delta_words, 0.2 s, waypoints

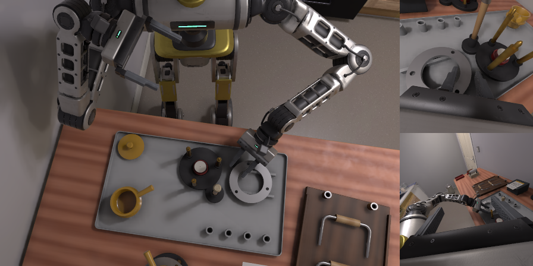R -80 589 339, 89 29 -35, -40 11 -91, 110. L 117 946 165, -53 64 -56, -73 0 69, 40. Base. Camera 979, -1 96 28, 100 1 0

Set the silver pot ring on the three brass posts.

R up 1 L left 1 down 1 away 1 B500500500
